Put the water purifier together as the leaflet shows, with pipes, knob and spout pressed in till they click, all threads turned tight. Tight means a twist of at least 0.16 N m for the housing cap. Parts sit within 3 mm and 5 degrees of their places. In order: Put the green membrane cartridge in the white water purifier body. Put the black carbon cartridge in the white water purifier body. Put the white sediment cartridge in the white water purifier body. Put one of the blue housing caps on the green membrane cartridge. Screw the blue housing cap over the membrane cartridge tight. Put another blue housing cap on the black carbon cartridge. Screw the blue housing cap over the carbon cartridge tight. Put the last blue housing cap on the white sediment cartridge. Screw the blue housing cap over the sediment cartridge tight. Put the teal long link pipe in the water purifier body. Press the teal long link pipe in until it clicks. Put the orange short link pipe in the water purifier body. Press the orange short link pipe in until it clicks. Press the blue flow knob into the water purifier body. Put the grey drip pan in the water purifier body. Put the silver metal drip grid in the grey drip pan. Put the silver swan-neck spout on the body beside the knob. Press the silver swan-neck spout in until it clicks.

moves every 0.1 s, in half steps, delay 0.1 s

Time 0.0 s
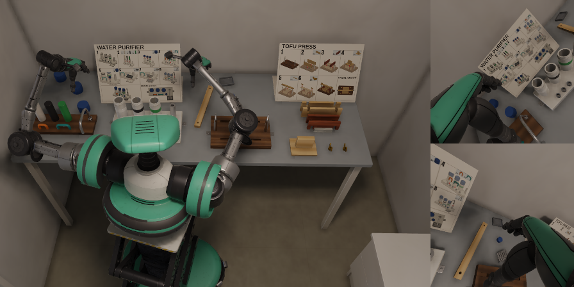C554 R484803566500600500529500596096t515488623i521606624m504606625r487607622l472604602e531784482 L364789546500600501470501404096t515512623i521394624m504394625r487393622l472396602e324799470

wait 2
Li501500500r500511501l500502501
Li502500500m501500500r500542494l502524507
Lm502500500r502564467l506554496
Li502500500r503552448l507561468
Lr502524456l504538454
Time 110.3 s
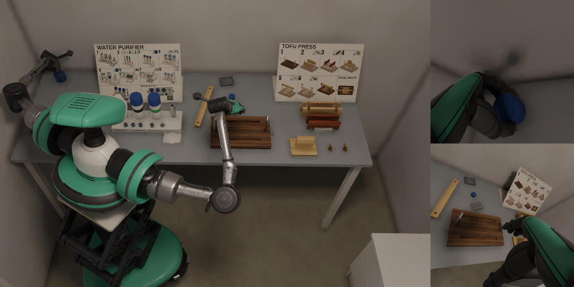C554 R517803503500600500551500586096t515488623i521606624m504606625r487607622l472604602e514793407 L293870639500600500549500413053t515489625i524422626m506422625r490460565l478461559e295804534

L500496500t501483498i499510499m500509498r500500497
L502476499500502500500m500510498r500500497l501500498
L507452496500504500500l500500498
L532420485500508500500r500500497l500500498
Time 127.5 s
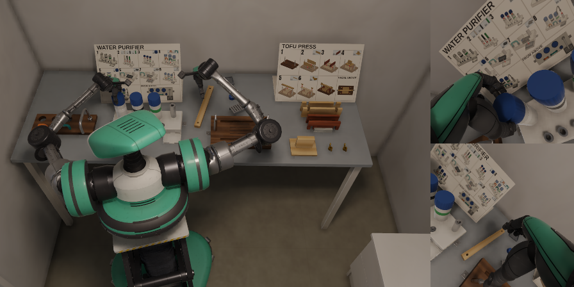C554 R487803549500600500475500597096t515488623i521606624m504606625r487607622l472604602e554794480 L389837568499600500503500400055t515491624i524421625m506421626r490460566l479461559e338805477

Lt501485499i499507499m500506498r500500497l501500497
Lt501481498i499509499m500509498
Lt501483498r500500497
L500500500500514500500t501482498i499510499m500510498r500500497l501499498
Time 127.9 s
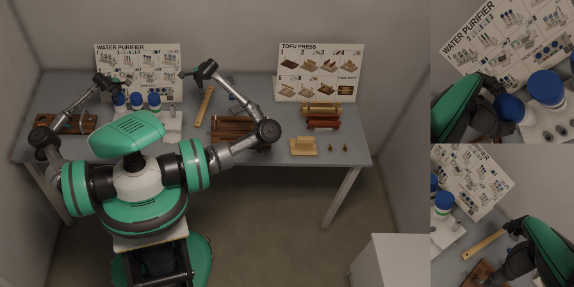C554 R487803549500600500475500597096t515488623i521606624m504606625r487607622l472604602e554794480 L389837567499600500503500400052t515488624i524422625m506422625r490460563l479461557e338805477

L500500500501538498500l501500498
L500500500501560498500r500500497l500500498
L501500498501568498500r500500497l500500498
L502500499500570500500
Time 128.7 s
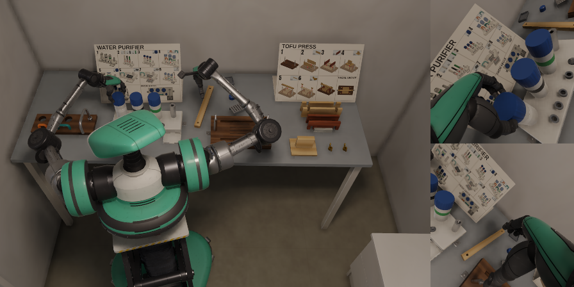C554 R487803550500600500475500597096t515488623i521606624m504606625r487607622l472604602e554794480 L389837568500600500439500420050t520487624i523421626m504423625r490459558l479460552e338807476

hold
Lt501483498i499510499r500499499l500499499
hold
L498498501500504500500
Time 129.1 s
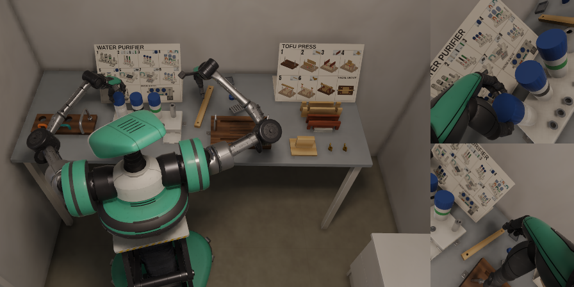C554 R488803549500600500475500597096t515488623i521606624m504606625r487607622l472604602e554794480 L389837568500600500457500410051t512488624i525422625m506422625r490458556l478459551e337807475

L498498501500512500500t502482498r499499499
L498498501500518500500
L498498499500520500500
L498498499500520500500
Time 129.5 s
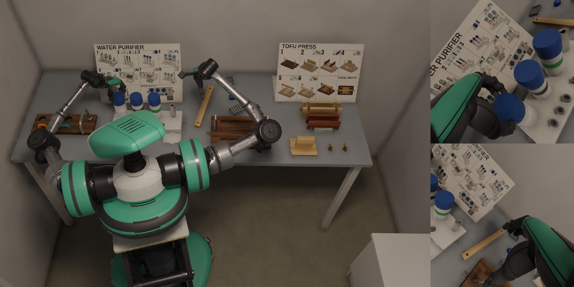C554 R487803549500600500475500597096t515488623i521606624m504606625r487607622l472604602e554794480 L389837568500600500450500413051t516488624i525422626m506423625r490458556l478458551e337807475

L500498500500522500500
L501498498500520500500
L501498498500514500500t494482497
L501498498500496500500
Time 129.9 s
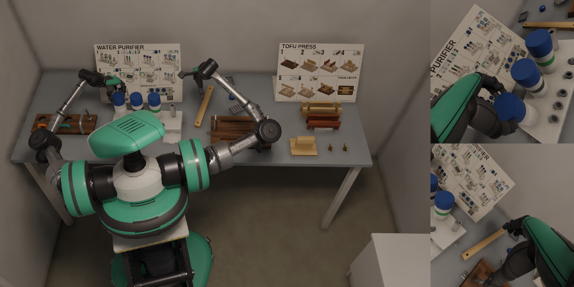C554 R487803550500600500475500597096t515488623i521606624m504606625r487607622l472604602e554794480 L389837568500600500440500420050t520488624i524421626m505423625r490457556l478458551e338808476

Lt491482497m501507498
hold
L500500500
hold
Lt494489499i499507499m501505499
Lt499497500i500502500m500501500
Lt500501500i500499500m500499500
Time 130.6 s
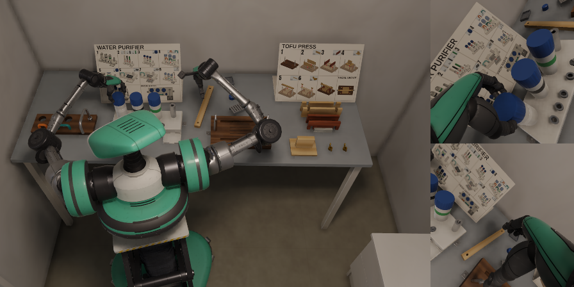C554 R487803549500600500475500597096t515488623i521606624m504606625r487607622l472604602e554794480 L389837568499600500443500418051t518489625i524421626m505423625r490457556l478458551e338808476

Lt500501500i500498500m500498500
Lt499501500i500498500m500498500
Lt499502500i500497500m500497500
L500492500t499506500i500493500m500492500r500501502l500501501
L498468499t498506500i500493500m501491500r500502506l501503503
L481452494502496499500t498503500r500501505l501502505
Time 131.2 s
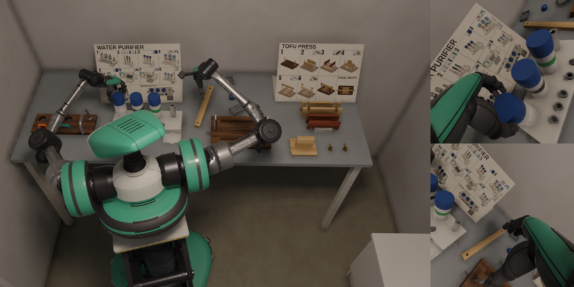C554 R487803549500600500475500597096t515488623i521606624m504606625r487607622l472604602e554794480 L389836568499600500442500419063t518493625i524415626m505416625r490458557l478459551e338808476

L439458479509486499500t498500500r500501503
L397482466512476495500r500500502l500500502
L374502459514472494500r500500502l500500502e419512410
L370516460514470494500t499500500r500500502
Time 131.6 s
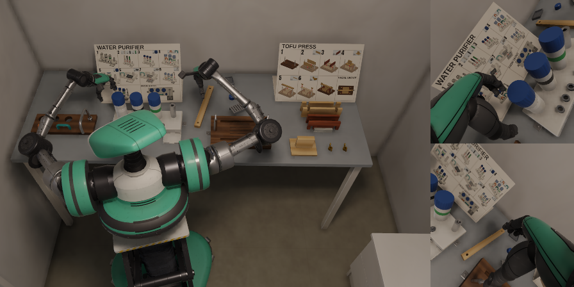C554 R488803549500600500475500597096t515488623i521606624m504606625r487607622l472604602e554794480 L375830564501600506451506413068t516495625i524412626m506412625r490459562l478461556e331807470

L374522459514472496500r500500502
L378528461512474495500r500500502l501500502
L378530462512476495500r500500502
L378536462514474496500r500500502
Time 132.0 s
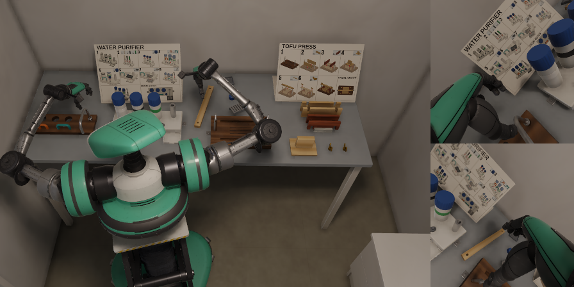C554 R487803549500600500475500597096t515488623i521606624m504606625r487607622l472604602e554793479 L350834556503599516469516406068t515495625i524412626m506412625r490459564l479461558e317809450

L380542463516470496500l500500501e470494407
L390556464516470495500
L409578470514472496500
L434586478509478497500
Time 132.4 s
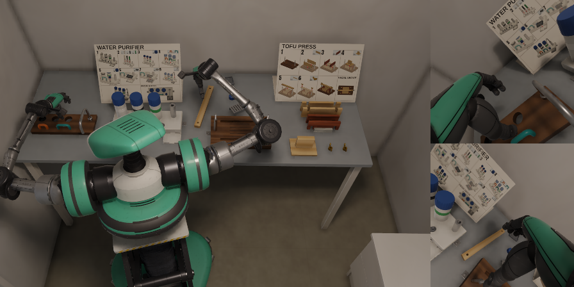C554 R487803549500600500475500597096t515488623i521606624m504606625r487607622l472604602e554793480 L327844550502596528489528405068t515495625i524412626m506412625r490459566l479461559e311809432

L466556489505488497500
L487520496
hold
hold
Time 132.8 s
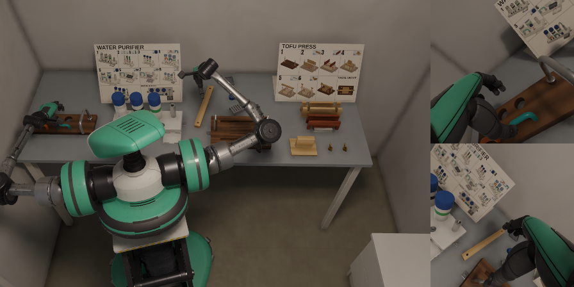C554 R487803549500600500475500597096t515488623i521606624m504606625r487607622l472604602e554793480 L320853548501595531496531405068t515495625i524412626m506412625r490459566l478461559e310810426

hold
hold
hold
L502498501
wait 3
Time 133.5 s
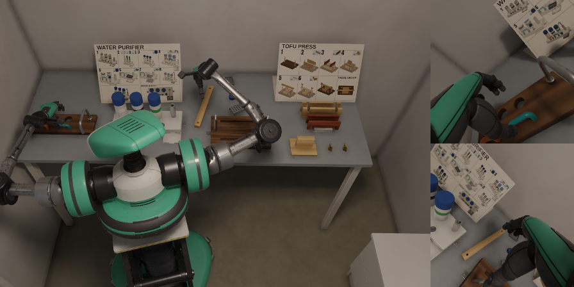C554 R487803549500600500475500597096t515488623i521606624m504606625r487607622l472604602e554793480 L321853548501595531496531405068t515495625i524412626m506412625r490459566l479461559e310810426

L500518492500496500500t500497500i500502500m500504500
L500536485502494501500t500491500i500508500m500510500
L500546485t500489500i500510500m500512500
L498540493t500489500i500510500m500512500
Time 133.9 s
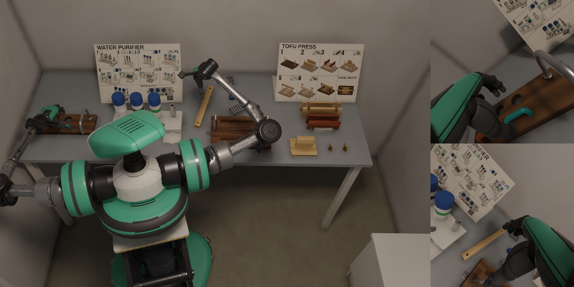C554 R487803549500600500475500597096t515488623i521606624m504606625r487607622l472604602e554793480 L321858546500595531498531405058t515490625i524417626m506418625r490459566l479461559e310811425

L498532499t500490500i500512500m500512500
L500526500t500491500i500511500m500505500
L500514500t500492500i500507500m500505500
Lt500496500i499504500
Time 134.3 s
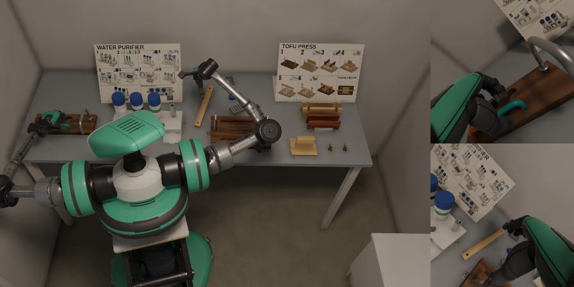C554 R487803549500600500475500597096t515488623i521606624m504606625r487607622l472604602e554793480 L321864546500595532498532405033t515478625i524430626m506430625r490459566l478461559e310812425

Lt500500499m500501500
Lt500495499i499504499m500503499r500500499l500500499
Lt500499500i500500499m500501500r500501500l501500500
L501502502
L501506504498502499500r500500501l500500501
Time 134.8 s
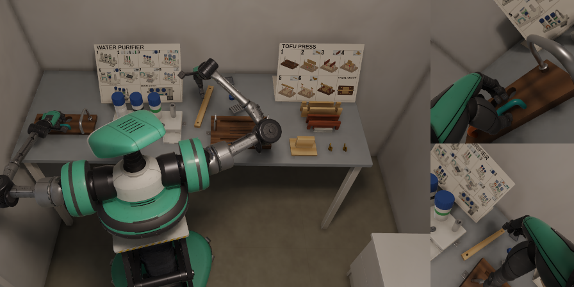C554 R487803549500600500475500597096t515488623i521606624m504606625r487607622l472604602e554793480 L320864546500595532498532405024t515473624i523435625m506433625r490460565l478461559e311813425

L501508504
hold
L500502500
L500500500
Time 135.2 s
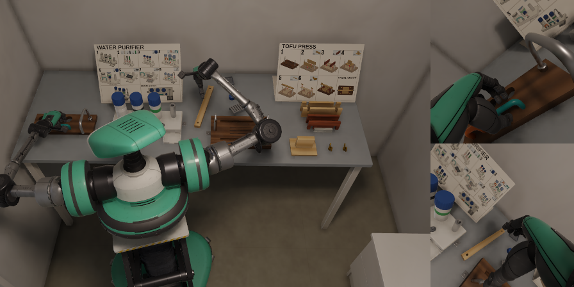C554 R487803549500600500475500597096t515488623i521606624m504606625r487607622l472604602e554793480 L321866546501595531497531405027t515474625i523433625m506433625r490460566l478461560e311813426

hold
Lt500496500i500501501m500503500
Lt500494500i500503501m500505500
Li500504500
Lt500495500i500506500m500505500
